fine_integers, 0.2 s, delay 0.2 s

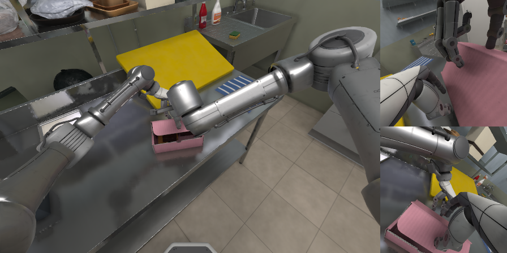R 586 56 1006, 6 2 -100, 98 19 6, 59, tips 13 13 134, 26 89 136, 7 89 135, -11 43 71. L 686 77 919, -19 -10 -98, -21 97 -6, 15, tips 15 -28 134, 17 -72 135, 6 -47 80, -10 -43 71. Base. Head 0 49. Camera 135 1 1477, 66 0 -75, 0 -100 0
58552,5612,100575,19710,23992,803,5932,1252,1348,13380,2561,8893,13559,694,8908,13538,-1112,4333,7081,68596,7656,91889,3094,-29247,1213,1488,1497,-2850,13374,1659,-7229,13533,643,-4688,7992,-1036,-4335,7134,0,0,0,15,8502

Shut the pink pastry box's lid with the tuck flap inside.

58387,5562,100388,19713,24019,766,6010,1252,1248,13480,2565,8889,13561,697,8904,13542,-1112,4333,7090,68583,7627,91896,3088,-29236,1222,1668,1461,-2741,13395,1619,-7336,13543,619,-4685,8009,-1038,-4329,7170,-5,4,4,43,8496
